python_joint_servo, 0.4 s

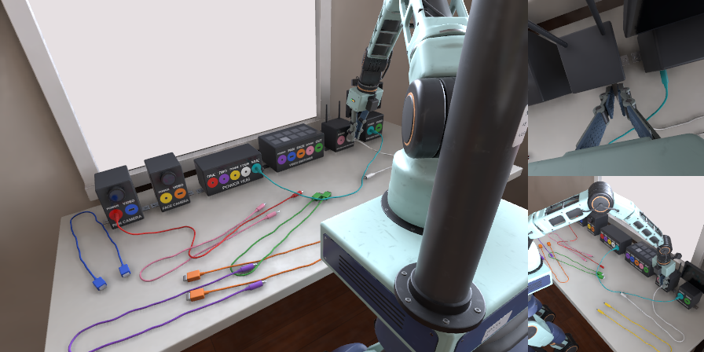R joints 40 54 6 78 6 35 -41, 586 -350 842, 26 -1 -96, -1 -100 0, 10. Torso joints 366. Base. Camera -208 390 1303, 79 -36 -50, -46 -88 -10
arm.servo_j([0.693, 0.951, 0.110, 1.363, 0.109, 0.614, -0.709])
arm.gripper.move(0.010)
torso.move(0.366)
base.move(0.000, 0.000, 0.000)

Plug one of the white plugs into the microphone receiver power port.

arm.servo_j([0.695, 0.948, 0.110, 1.369, 0.109, 0.610, -0.711])
arm.gripper.move(0.025)
